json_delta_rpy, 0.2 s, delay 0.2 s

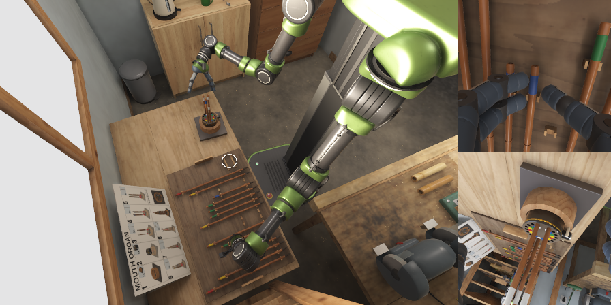R 464 -377 937, 18 66 -73, -90 -19 -39, 126, tips 0 -75 146, 12 74 147, -12 74 147. L 503 458 813, -1 18 -98, 11 -98 -18, 13, tips 0 16 146, 12 -14 146, -12 -15 146. Base. Camera 559 502 1911, -12 -43 -90, -96 28 0

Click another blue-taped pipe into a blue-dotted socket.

{"left": {"position": {"x": -0.4, "y": 1.6, "z": -10.2}, "rotation": {"roll": 0.5, "pitch": -0.1, "yaw": 0.0}}}
